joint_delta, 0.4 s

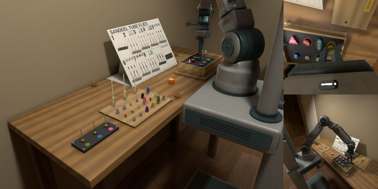R joints 37 37 -21 102 18 44 -80, 376 -408 98, 0 0 -100, 23 -97 0, 23. Torso joints 562. Base. Camera -131 835 480, 54 -71 -46, -80 -60 -3

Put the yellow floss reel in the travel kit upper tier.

R510518508499506482491478 B500500500
